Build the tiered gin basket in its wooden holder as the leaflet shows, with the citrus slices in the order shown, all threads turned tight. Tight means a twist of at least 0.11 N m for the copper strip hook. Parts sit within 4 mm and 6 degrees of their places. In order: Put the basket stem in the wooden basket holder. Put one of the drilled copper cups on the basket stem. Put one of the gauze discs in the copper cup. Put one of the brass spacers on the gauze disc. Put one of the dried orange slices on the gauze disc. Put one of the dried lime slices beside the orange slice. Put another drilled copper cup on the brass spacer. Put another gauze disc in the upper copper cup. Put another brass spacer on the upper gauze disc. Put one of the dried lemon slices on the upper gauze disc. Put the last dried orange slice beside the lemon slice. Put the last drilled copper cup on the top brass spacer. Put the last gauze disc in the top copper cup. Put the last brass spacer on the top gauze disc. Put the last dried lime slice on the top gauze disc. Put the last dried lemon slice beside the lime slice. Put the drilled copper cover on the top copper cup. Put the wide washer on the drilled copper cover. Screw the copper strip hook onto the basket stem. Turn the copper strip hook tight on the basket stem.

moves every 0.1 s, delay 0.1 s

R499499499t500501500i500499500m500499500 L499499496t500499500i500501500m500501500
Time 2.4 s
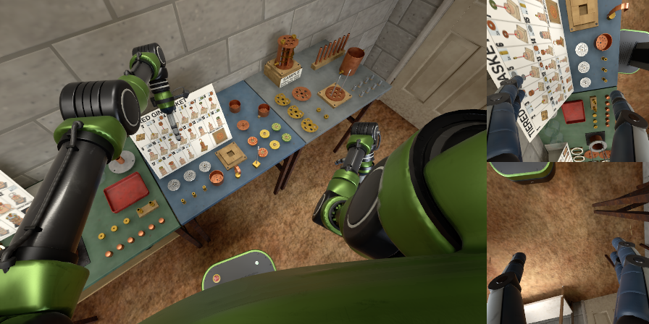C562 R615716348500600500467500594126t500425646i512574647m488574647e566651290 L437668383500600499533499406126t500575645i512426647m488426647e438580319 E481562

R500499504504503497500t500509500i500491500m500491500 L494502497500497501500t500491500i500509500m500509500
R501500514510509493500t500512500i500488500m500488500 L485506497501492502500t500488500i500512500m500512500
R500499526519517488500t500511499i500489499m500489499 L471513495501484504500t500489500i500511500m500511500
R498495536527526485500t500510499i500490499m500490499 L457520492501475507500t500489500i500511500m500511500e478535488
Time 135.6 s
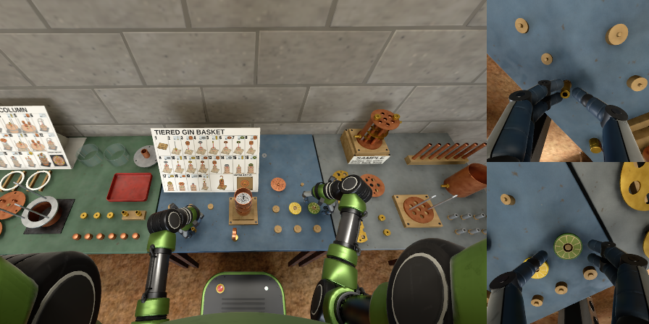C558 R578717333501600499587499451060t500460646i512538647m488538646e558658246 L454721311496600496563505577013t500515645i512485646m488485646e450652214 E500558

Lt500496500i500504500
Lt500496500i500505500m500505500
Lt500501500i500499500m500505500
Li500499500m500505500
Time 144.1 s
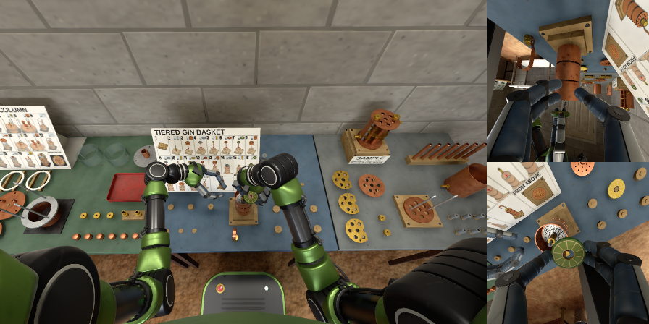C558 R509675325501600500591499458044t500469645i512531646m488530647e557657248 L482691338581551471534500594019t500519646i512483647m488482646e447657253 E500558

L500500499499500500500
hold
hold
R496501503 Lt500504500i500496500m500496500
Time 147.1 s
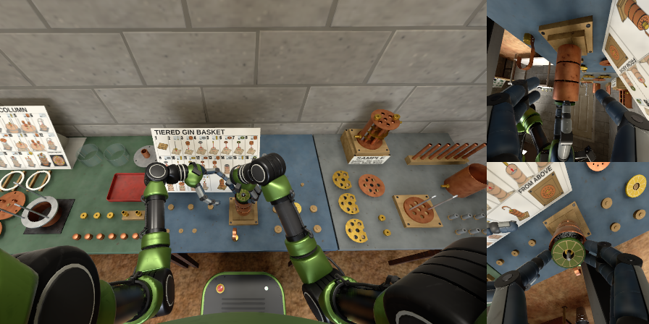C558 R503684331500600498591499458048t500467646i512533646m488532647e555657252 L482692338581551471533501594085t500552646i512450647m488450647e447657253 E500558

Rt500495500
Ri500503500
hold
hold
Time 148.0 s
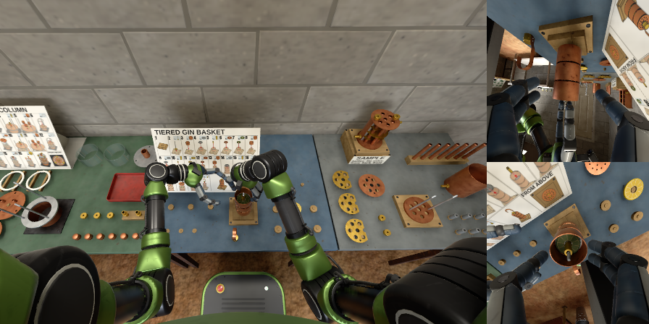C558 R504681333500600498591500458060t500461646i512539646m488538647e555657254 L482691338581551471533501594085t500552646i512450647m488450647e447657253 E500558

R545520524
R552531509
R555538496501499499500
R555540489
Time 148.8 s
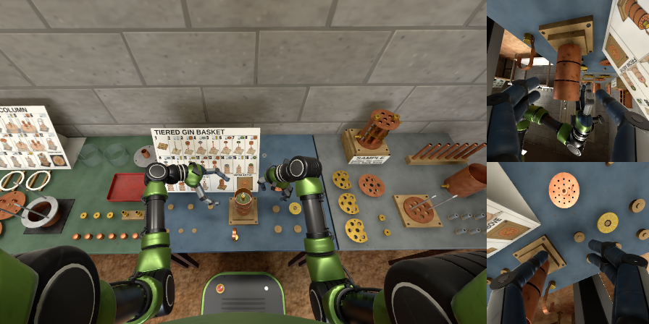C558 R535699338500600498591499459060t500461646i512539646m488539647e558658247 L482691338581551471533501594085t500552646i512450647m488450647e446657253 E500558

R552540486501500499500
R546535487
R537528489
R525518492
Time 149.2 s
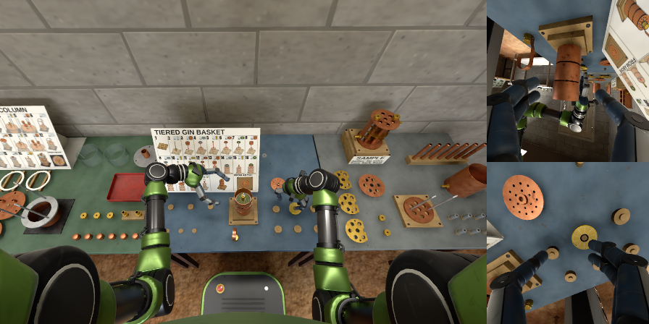C558 R551712334500600499591500459060t500461646i512539646m488539647e558657242 L482691338581551471533501594085t500552646i512450647m488450647e446657253 E500558

R513510496
hold
R502501499
hold
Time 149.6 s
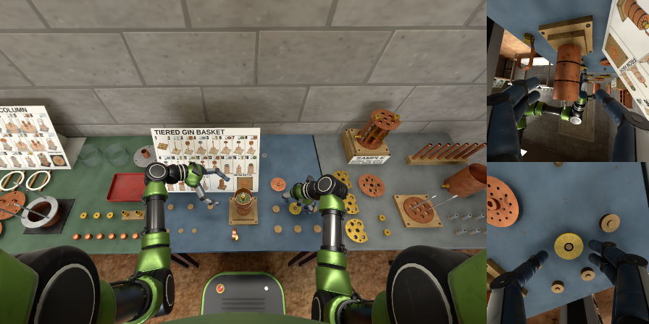C558 R558717333500600499591499459060t500461646i512539646m488539647e557657241 L482692338581551471533501594085t500552646i512450647m488450647e446657253 E500558

hold
R500504499t500503500i500497500m500497500
R500508499t500504500
R500512499500501499500t500502500
R500512498t500503500i500497500m500497500
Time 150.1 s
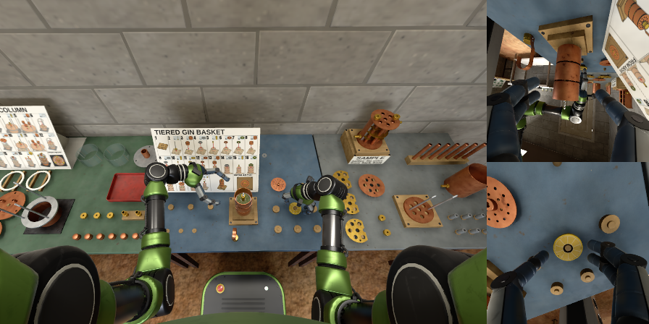C558 R558718333501600499591499459057t500463646i512537647m488537647e557657241 L482691338581551471533501594085t500552646i512450647m488450647e446657253 E500558

R500511499t500499500i500499500m500499500
R499509499t500499500
R499506499t500499500
hold
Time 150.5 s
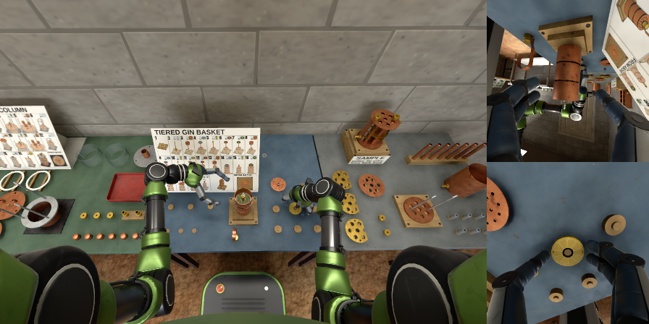C558 R558722332502600499591498458054t500464646i512535647m488535647e557657241 L482691338581551471533501594085t500552646i512450647m488450647e446657253 E500558

hold
hold
Rt500504500i500496500m500496500
Rt500505500i500495500m500495500
Rt500505500i500495500m500495500
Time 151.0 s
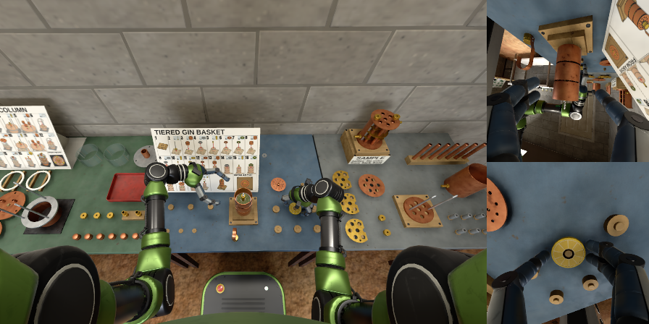C558 R558723333502600499591498458053t500464646i512535647m488535647e557657241 L482691338581551471533501594085t500552646i512450647m488450647e446657253 E500558

Rt500505500i500495500m500495500
Rt500501500i500499500m500498500
Rt500504499i500498499m500497499
Rt500507498i500495499m500495499
hold
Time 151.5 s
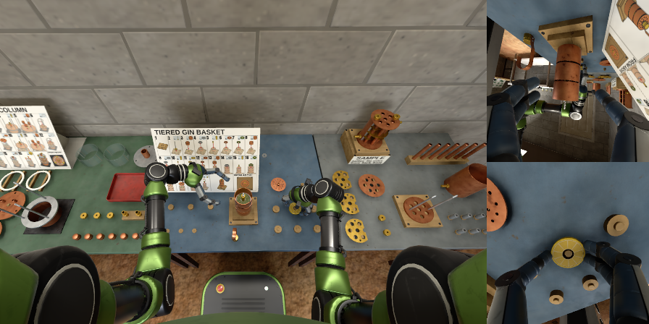C558 R558723333502600499591498458045t500468646i512531646m488531647e557657241 L482691338581551471533501594085t500552646i512450647m488450647e446657253 E500558

R500498499t500507499i500494499m500494499
R500489499
R498477499
R489465497
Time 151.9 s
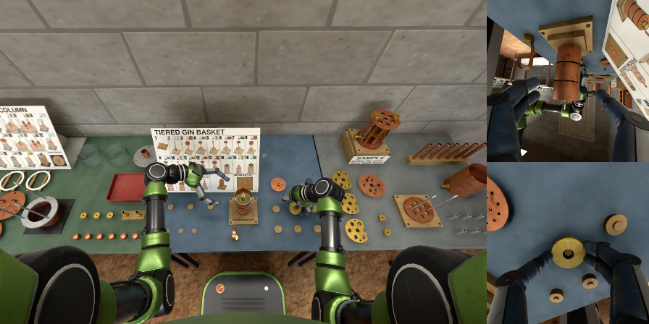C558 R558721332502600499591498458044t500469645i512531646m488530647e557657241 L482692338581551471533501594085t500552646i512450647m488450647e446657253 E500558

R478457495
R467452493
R460450492
R457450492
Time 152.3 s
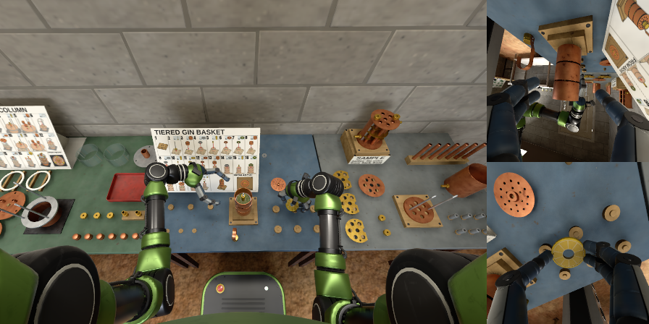C558 R550708331502600500591498458044t500469646i512531646m488530647e557657239 L482691338581551471533501594085t500552646i512450647m488450647e446657253 E500558

R456450491
R456450491
R455450491500499501500
R455450492
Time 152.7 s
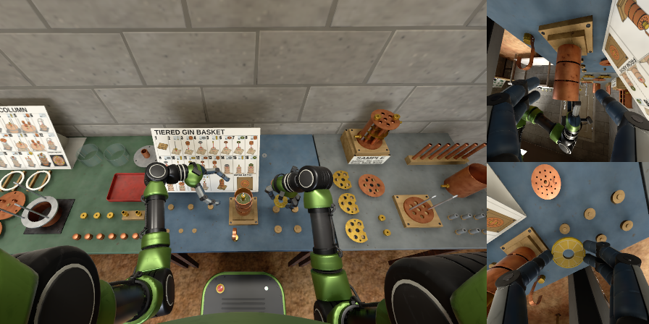C558 R536692329502600500591498458044t500469646i512531646m488530647e559657238 L482692338581551471533501594085t500552646i512450647m488450647e447657253 E500558

R454451491
R452458492
R451468492
R456484493500500501500
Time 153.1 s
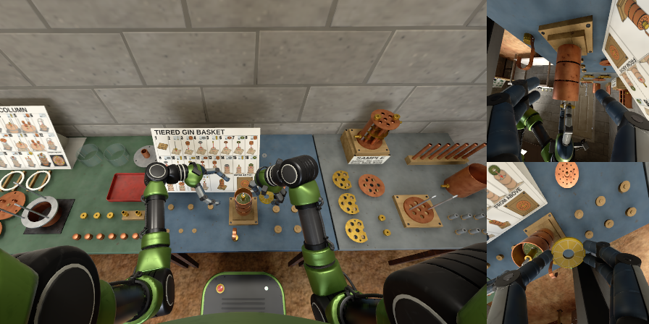C558 R521677326502600500591498459044t500469646i512531646m488530647e559657244 L482692338581551471533501594085t500552646i512450647m488450647e447657253 E500558

R465498495
R478504497
hold
R497501499
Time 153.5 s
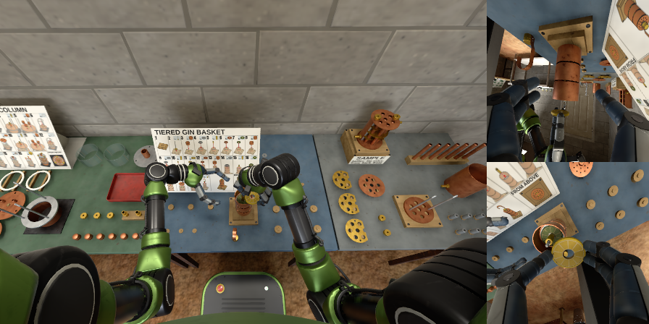C558 R510675325502600500591498459044t500469646i512531646m488530647e558657248 L482692338581551471533501594085t500552646i512450647m488450647e447657253 E500558

hold
hold
R495501503
R490502507499500501500
R485502512498500501500
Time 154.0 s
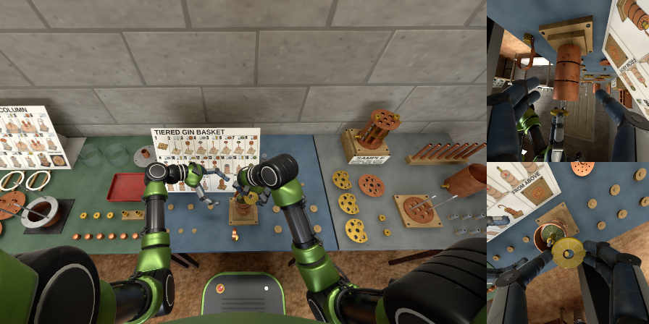C558 R509675325501600500591499459044t500469645i512531646m488530647e557657248 L482691338581551471533501594085t500552646i512450647m488450647e447657253 E500558

R483502513497500501500
R486502511
R490503507498500500500
R495508504
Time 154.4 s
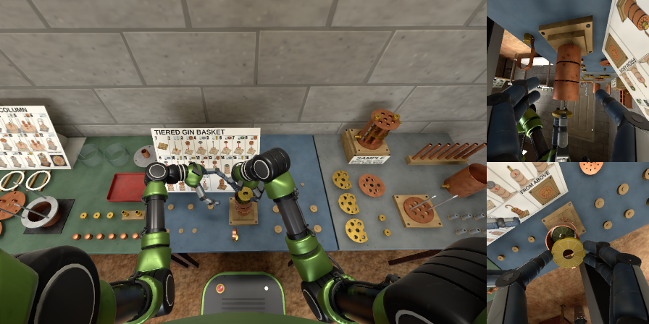C558 R504676329501600497591498459044t500469646i512531646m488530647e555657254 L482692338581551471533501594085t500552646i512450647m488450647e447657253 E500558

R498514501
R500517499
R500517499
R500512499
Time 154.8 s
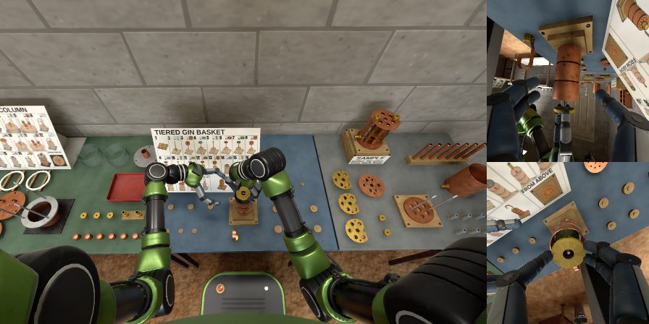C558 R503680331501600496591498459044t500469646i512531646m488530647e554657254 L482691338581551471533501594085t500552646i512450647m488450647e447657253 E500558

hold
hold
hold
hold
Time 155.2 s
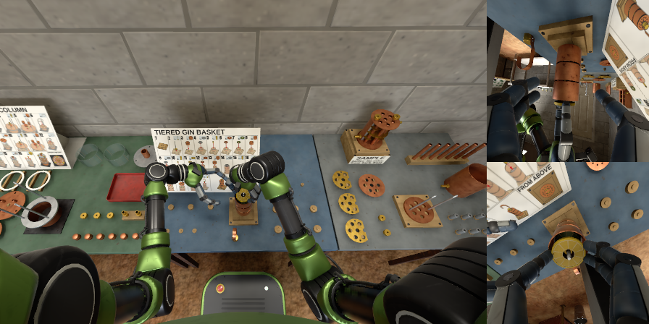C558 R503683331501600496591498459044t500469646i512531646m488530647e555657253 L482692338581551471533501594085t500552646i512450647m488450647e447657253 E500558

Rt500503499i500497499m500497499
Rt500499500i500499500m500499500
Rt500499500i500502500m500502500
Rt500498500i500503500m500503500
Rt500497500i500504500m500504500
Rt500492500i500508500m500508500
Rt500486500i500514500m500514500
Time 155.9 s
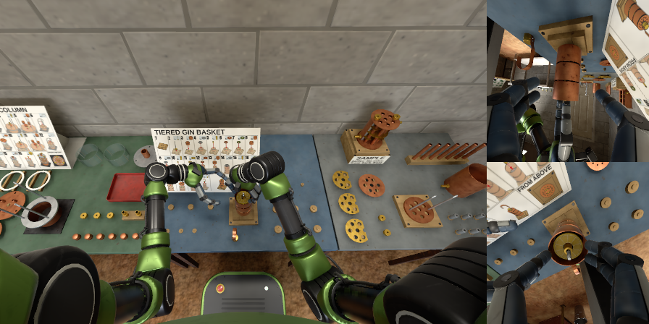C558 R503683331501600496591498459051t500465646i512534646m488534647e555657253 L482692338581551471533501594085t500552646i512450647m488450647e447657253 E500558

Ri500511500
Ri500507500
hold
Rm500501500
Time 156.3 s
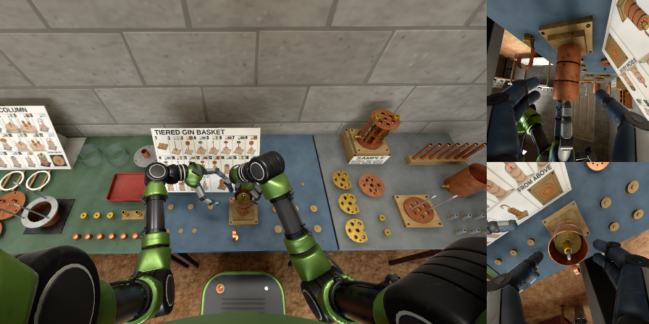C558 R503683331501600496591498459077t500452646i512546647m488547647e555657253 L482692338581551471533501594085t500552646i512450647m488450647e447657253 E500558

hold
R502496502
R504488508
R513489519
R526498531501500500500
R539512537
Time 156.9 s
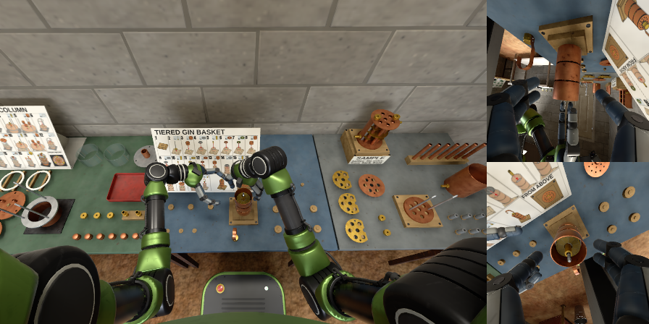C558 R505681334501600496591498459077t500452646i512546647m488547647e554657256 L482691338581551471533501594085t500552646i512450647m488450647e447657253 E500558

R549523537
R554531534502500500500
R555535531
R552540529
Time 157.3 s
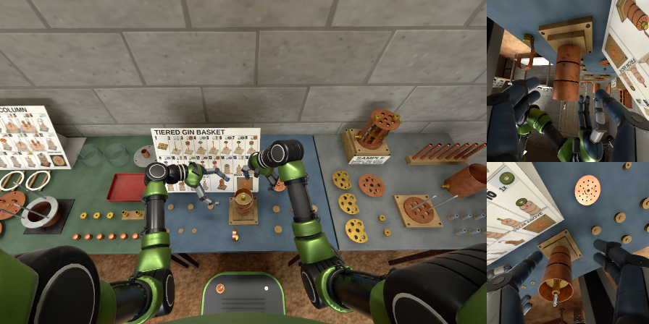C558 R520688346500600497591498459077t500452646i512546647m488547647e555656260 L482692338581551471533501594085t500552646i512450647m488450647e447657253 E500558

R548546527502501499500
R541552525
R535555522502500499500
R528552518
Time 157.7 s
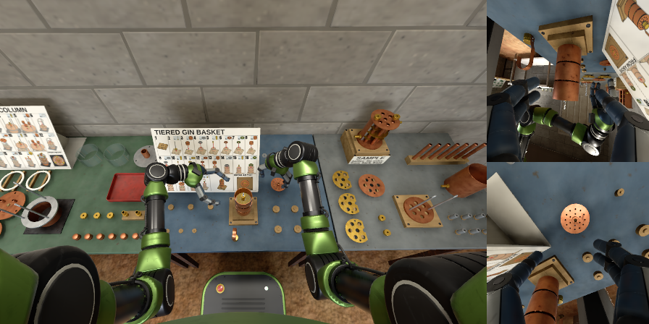C558 R535704356501600498591499459077t500452646i512546647m488547647e557656263 L482691338581551471533501594085t500552646i512450647m488450647e447657253 E500558

R521543513
R514529509
R508516504
hold
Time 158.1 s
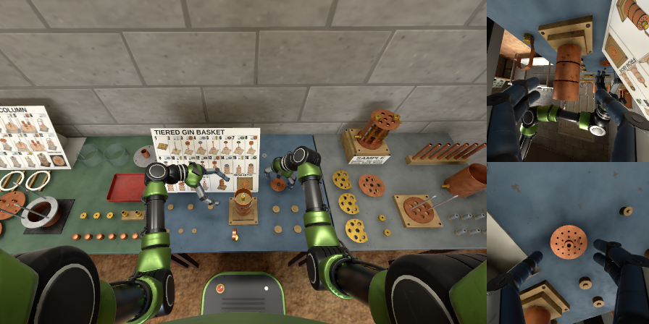C558 R542717360501600499591499459077t500452646i512546647m488547647e558655267 L482691338581551471533501594085t500552646i512450647m488450647e446657252 E500558

hold
R500500499501500500500
hold
hold
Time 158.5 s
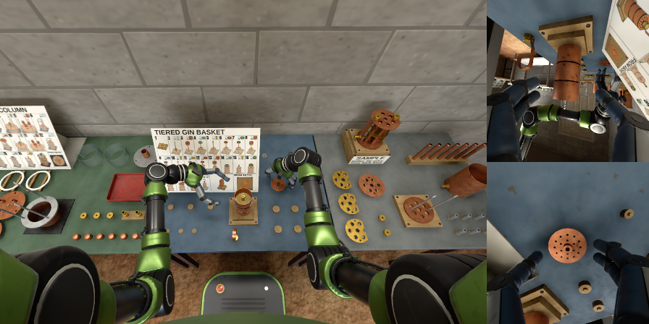C558 R543718361501600500591499459077t500452646i512546647m488547647e558655267 L482691338581551471533501594085t500552646i512450647m488450647e447657253 E500558

R500503500t500503500i500497500m500497500
R499508500m500498500
R499511500500501500500i500498500m500497500
R499512499t500503500i500498500
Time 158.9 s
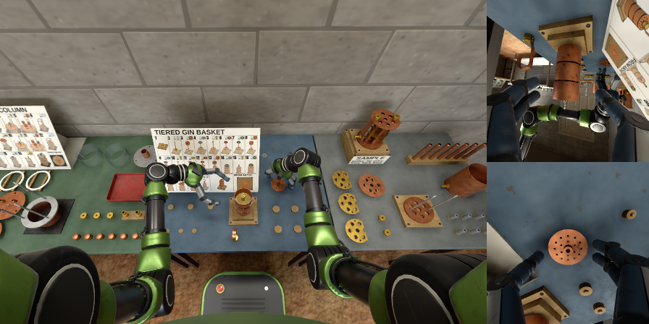C558 R542720361501600500591499459073t500455646i512544647m488545647e558655267 L482691338581551471533501594085t500552646i512450647m488450647e447657253 E500558

R500511499t500501500i500499500
R500509499
Rt500499500
hold
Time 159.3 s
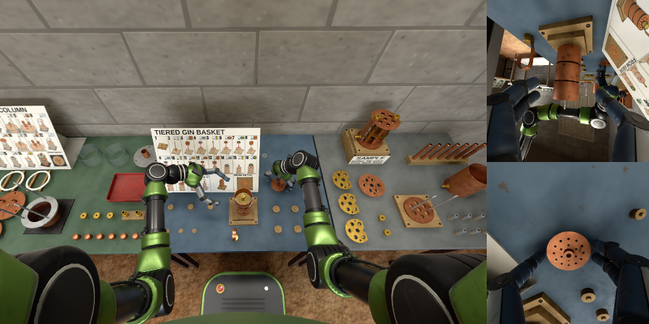C558 R542723361501600500591499458070t500456646i512543647m488544647e558655268 L482691338581551471533501594085t500552646i512450647m488450647e447657253 E500558

hold
R500500500
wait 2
Rt500505500i500495500m500495500
hold
Rt500505500i500495500m500495500
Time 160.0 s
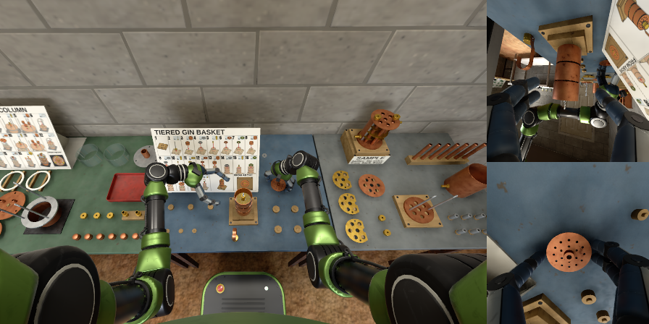C558 R542724361501600500591499458069t500456646i512542647m488543647e558655268 L482691338581551471533501594085t500552646i512450647m488450647e447657253 E500558

Rt500501500i500499500m500495500
Rt500503500i500498500m500498500
Rt500506499i500496499m500496499
R500493499m500497499
R500482498t500507499i500495499m500496499
R496468494i500495500m500495500
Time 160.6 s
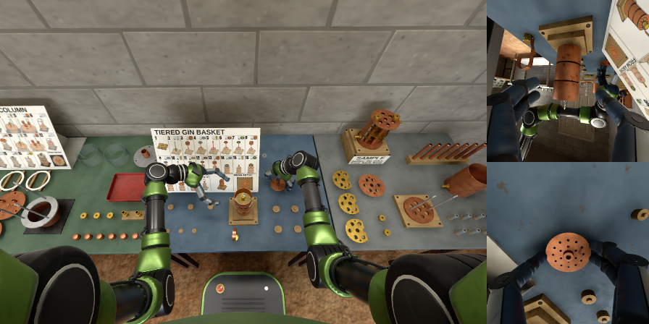C558 R542724361501600500591499458062t500460645i512539646m488540647e558655268 L482691338581551471533501594085t500552646i512450647m488450647e447657253 E500558

R489457485t500505500
R481450476
R475447470
R472445467
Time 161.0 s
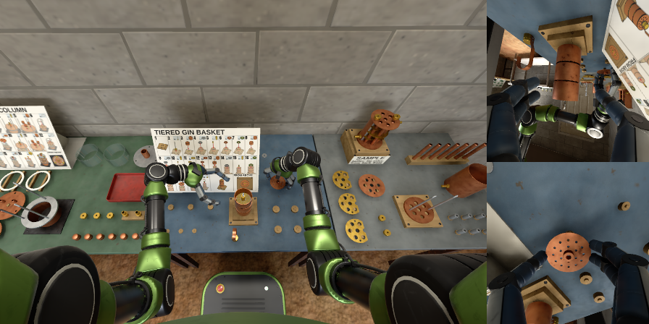C558 R539712358501600500591499458062t500460645i512539647m488540647e558656263 L482692338581551471533501594085t500552646i512450647m488450647e446657252 E500558

R472445465
R471445465
R471446464
R470447464
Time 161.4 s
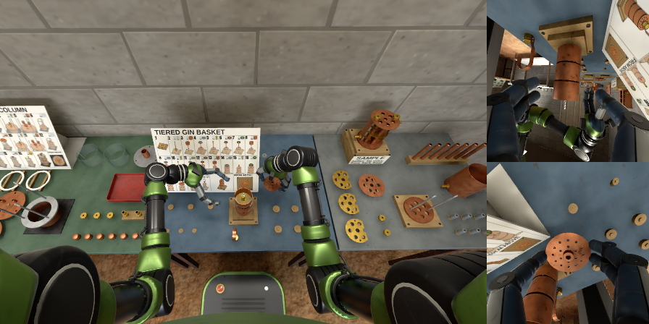C558 R530694347501600500591499458062t500460645i512539647m488539647e557657256 L482691338581550471533501594085t500552646i512450647m488450647e447657253 E500558

R469449462499499500500
R467457460
R464472457
R466488458
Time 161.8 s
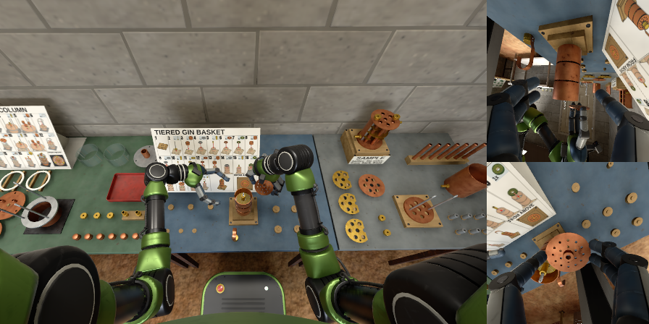C558 R520678335501600500591499459062t500460645i512539647m488539647e557657252 L482691338581551471533501594085t500552646i512450647m488450647e447657253 E500558

R471500464
R480504475
R489504486
hold
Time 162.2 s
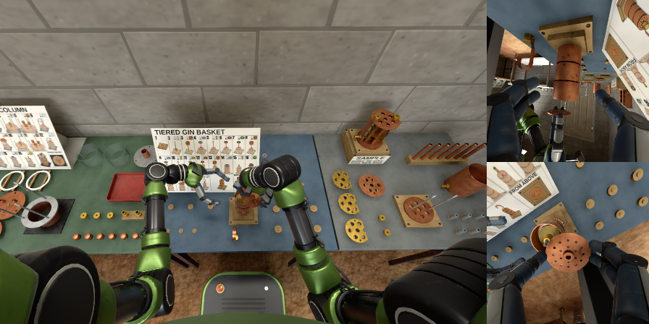C558 R510675324502600500591498459062t500460645i512539647m488539647e558658246 L482691338581551471533501594085t500552646i512450647m488450647e447657253 E500558

hold
hold
hold
R496500505
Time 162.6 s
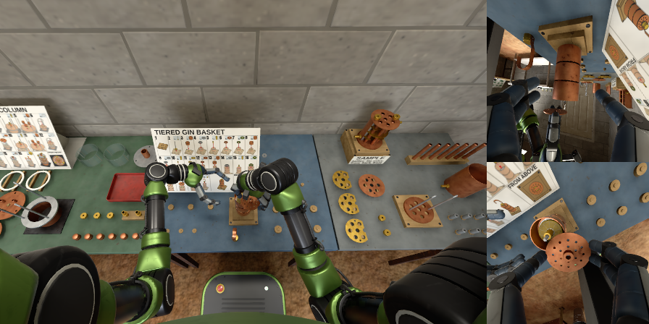C558 R509676322501600500591499459062t500460645i512539647m488539647e559658245 L482692338581551471533501594085t500552646i512450647m488450647e447657253 E500558

R491501511
R487502518
R485503521
R487502518501500501500
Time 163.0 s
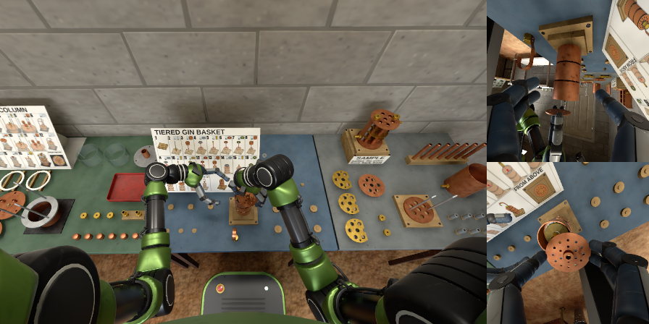C558 R506677326501600500591499459062t500460645i512539647m488539647e557657248 L482691338581551471533501594085t500552646i512450647m488450647e447657253 E500558

R490501512
R495503506
R498505502
R500508500
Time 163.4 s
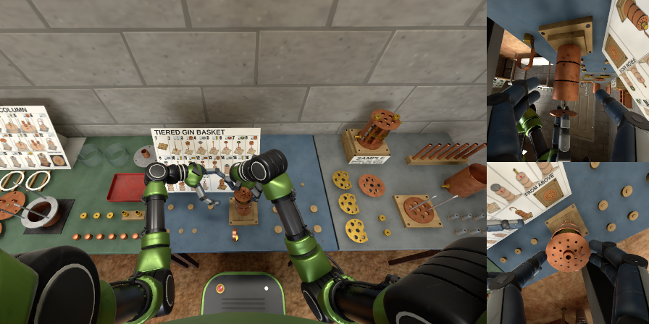C558 R503678330501600500591499459062t500460645i512539647m488539647e555657253 L482692338581551471533501594085t500552646i512450647m488450647e447657253 E500558

R501510499
R501514499
R500518499
R500515499
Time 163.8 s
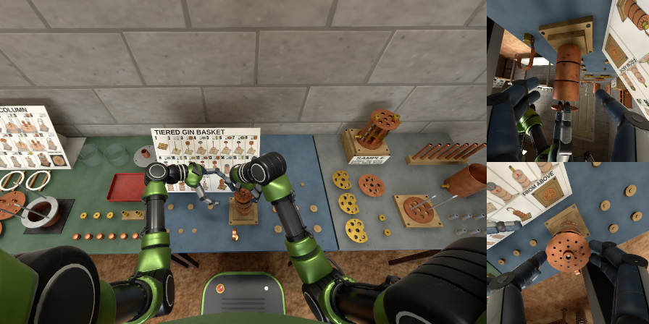C558 R503682331500600500591500459062t500460645i512539647m488539647e555657252 L482692338581551471533501594085t500552646i512450647m488450647e447657253 E500558

hold
hold
hold
hold
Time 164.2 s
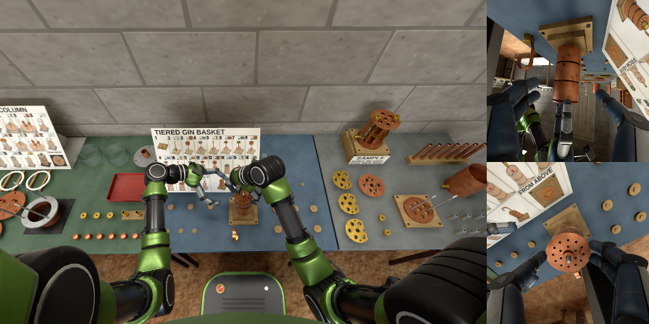C558 R503685331500600500591500459062t500460645i512539647m488539647e556657251 L482691338581551471533501594085t500552646i512450647m488450647e447657253 E500558

Ri500496500m500496500
Rt500500501i500501501m500501501
Rt500490503i500509502m500511502
Rt500475502i500525502m500527501
Rt500472500i500528500m500529499
Rt500476497m500519498
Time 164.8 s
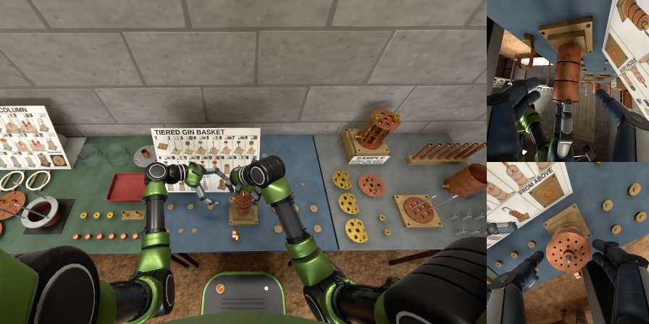C558 R503685331500600500591500459085t500449648i512550649m488551649e556657251 L482691338581551471533501594085t500552646i512450647m488450647e447657253 E500558

Ri500512497m500511497
Ri500507498m500505499
hold
hold
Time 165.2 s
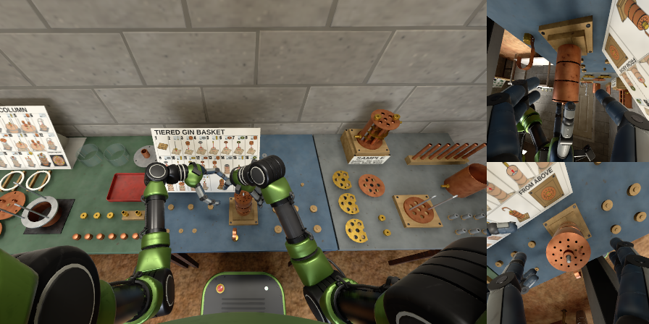C558 R503685331500600500591500459126t500425646i512572647m488573647e556657251 L482692338581551471533501594085t500552646i512450647m488450647e447657253 E500558

R501499499e499505502 L500499499e500505500
Re498509504 Le500510500
Re497514506 Le500515500
Re496516507 Le500517500
